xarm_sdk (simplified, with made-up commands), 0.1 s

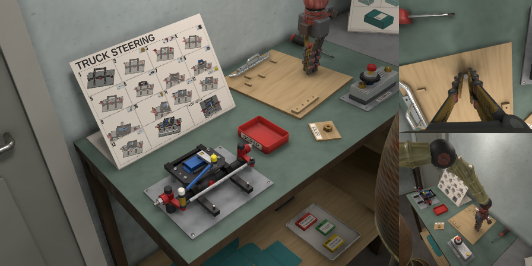R 667 -190 912, 0 1 -100, -100 -3 0, 12. Base. Camera -200 773 1621, 68 -40 -61, -55 -83 -7
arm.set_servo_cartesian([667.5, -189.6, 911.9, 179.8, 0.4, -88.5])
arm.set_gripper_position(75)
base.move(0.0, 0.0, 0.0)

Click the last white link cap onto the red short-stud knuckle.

arm.set_servo_cartesian([667.4, -190.3, 917.8, 179.8, 0.4, -88.5])
arm.set_gripper_position(0)
base.move(0.1, 0.0, 0.0)
